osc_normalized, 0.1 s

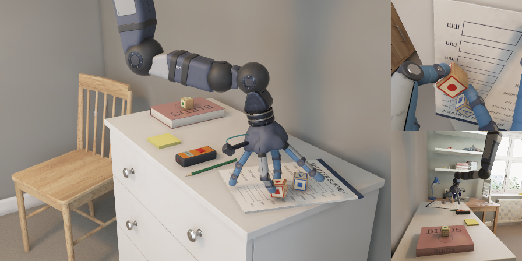R 334 -179 46, 22 -12 -97, 47 88 0, 30, tips 0 -23 147, 103 0 138, 0 23 146, -106 0 136. Base. Camera 69 -1095 556, 8 92 -38, 100 -9 0

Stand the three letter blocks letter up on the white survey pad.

[-0.019, 0.011, -0.008, 0.000, 0.000, 0.000, 0.80, 0.000, 0.000, 0.000, 0.000, 0.000, 0.000, 0.000, 0.000, 0.000, 0.000, 0.000, 0.000, 0.000, 0.000, 0.000]
